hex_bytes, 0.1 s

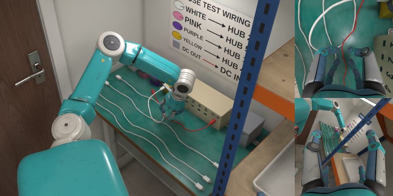R 206 632 315, -17 15 97, 98 9 16, 126, tips 0 -73 123, 72 0 123, 0 72 123, -72 0 123. L 87 962 951, -20 95 24, 8 -22 97, 34, tips 0 24 123, 24 0 123, 0 -24 123, -23 0 123. Base. Camera 1011, 0 68 73, 100 0 0

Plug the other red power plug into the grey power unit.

8008008008008008000008008008008008008008008008008008008007FF7F58138167FA7DCCF88007F4800800800800800800800800800800800800800
